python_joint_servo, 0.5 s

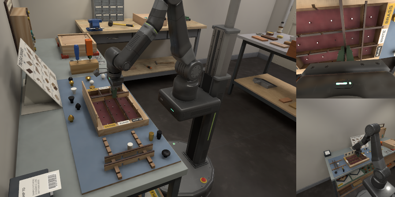R joints -7 33 102 -11 46 15, 485 -46 79, 0 -14 -99, -1 -99 14, 5. Torso joints 476. Base. Camera 781 896 660, -40 -75 -52, -90 44 6
arm.servo_j([-0.113, 0.581, 1.781, -0.189, 0.808, 0.258])
arm.gripper.move(0.005)
torso.move(0.476)
base.move(0.000, 0.000, 0.000)

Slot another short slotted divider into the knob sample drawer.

arm.servo_j([-0.114, 0.596, 1.786, -0.192, 0.788, 0.264])
arm.gripper.move(0.000)
